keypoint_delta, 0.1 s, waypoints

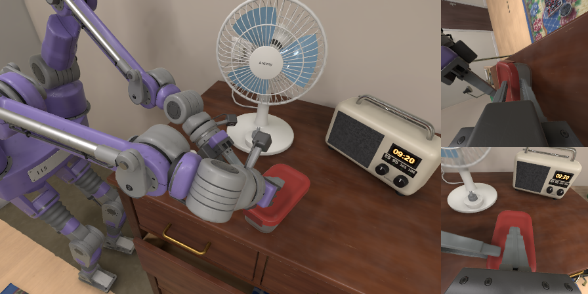R 129 425 389, 55 59 60, 74 0 -68, 0. L 69 453 394, 62 53 -58, -40 85 35, 30. Camera 1375, 1 64 77, 100 -2 0

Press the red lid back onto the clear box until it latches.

R498499498497498503503498496 L497500502
